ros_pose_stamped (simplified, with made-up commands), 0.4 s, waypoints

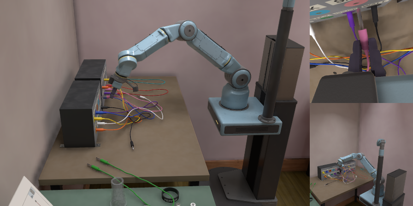R 732 170 132, 41 0 -91, 0 -100 0, 12. Base. Camera 621 1566 748, -6 -90 -43, -100 6 1
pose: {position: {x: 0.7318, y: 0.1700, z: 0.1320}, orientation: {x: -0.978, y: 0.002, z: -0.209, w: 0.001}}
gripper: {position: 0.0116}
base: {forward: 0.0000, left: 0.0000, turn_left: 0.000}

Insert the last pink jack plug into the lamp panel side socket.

pose: {position: {x: 0.7510, y: 0.1716, z: 0.1312}, orientation: {x: -0.978, y: -0.002, z: -0.208, w: 0.001}}
gripper: {position: 0.0000}
base: {forward: -0.0001, left: -0.0004, turn_left: 0.000}
